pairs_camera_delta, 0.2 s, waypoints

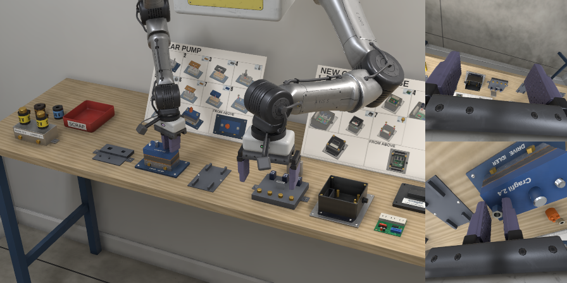R -130 12 2192, 4 86 51, -71 -33 62, 20. L 116 72 1429, 5 86 51, -94 -13 31, 94. Base. Camera 1206, -4 -86 -51

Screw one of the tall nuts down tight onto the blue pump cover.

R: position x=-2 y=+0 z=+0 rotation rx=-1.4 ry=-26.5 rz=-15.7 | L: position x=-1 y=+0 z=+0 rotation rx=+0.0 ry=+0.0 rz=+0.1 | base forward=+0 left=+0 turn_left=+0.0
